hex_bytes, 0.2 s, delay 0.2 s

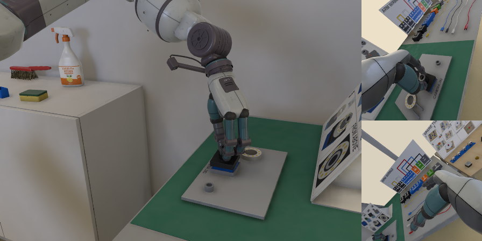R -282 124 79, 65 36 67, 56 36 -74, 119, tips 21 -14 152, 30 130 154, 6 130 155. L 94 341 685, 1 100 1, -41 0 91, 12, tips 23 -41 153, 35 -78 155, 8 -69 152. Camera 406, -1 37 93, 100 4 0

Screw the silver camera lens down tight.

8007FF80180080080000080080080080080080080080080080C7F78068027F7C74FEC8008008008008008007FA7EA80C
